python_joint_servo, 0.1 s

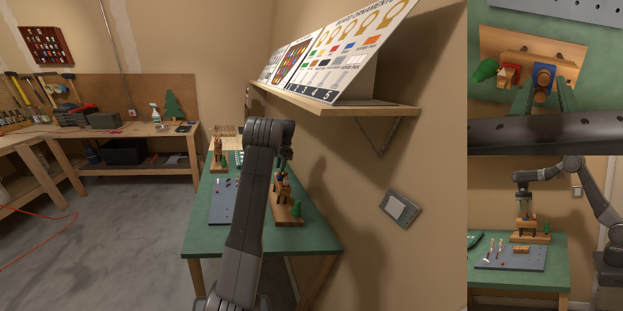R joints 19 45 49 0 86 57, 630 -266 238, 0 0 -100, 97 25 0, 31. Torso joints 483. Base. Camera -76 -3 693, 88 -2 -47, -2 -100 0
arm.servo_j([0.333, 0.790, 0.861, 0.003, 1.494, 0.988])
arm.gripper.move(0.031)
torso.move(0.483)
base.move(0.000, 0.000, 0.000)

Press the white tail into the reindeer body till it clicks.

arm.servo_j([0.280, 0.780, 0.808, 0.002, 1.563, 0.927])
